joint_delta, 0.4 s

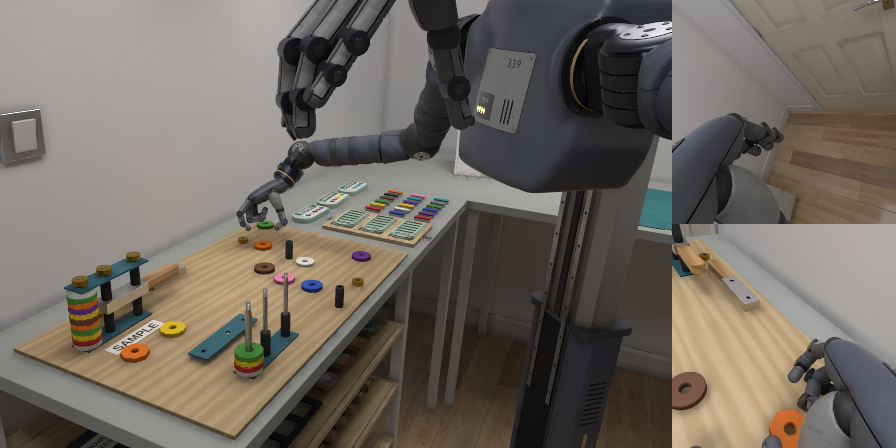R joints -17 44 26 73 91 -58 -30, 389 -538 912, 7 47 -88, 99 -14 0, 36, tips 16 12 112, 15 82 113, 6 43 74, -10 40 66, -21 39 60. L joints 70 74 -30 107 79 -98 25, 480 414 1362, 0 0 -100, -100 0 0, 96, tips 15 12 123, 21 -106 124, 4 -106 125, -13 -107 122, -28 -104 102. Torso joints 870. Camera 623 767 1423, -29 -89 -35, -96 29 4

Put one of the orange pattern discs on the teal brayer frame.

R530485488434498513455501t499499500m500500500r500500499l499500499 L500501500501500500500500
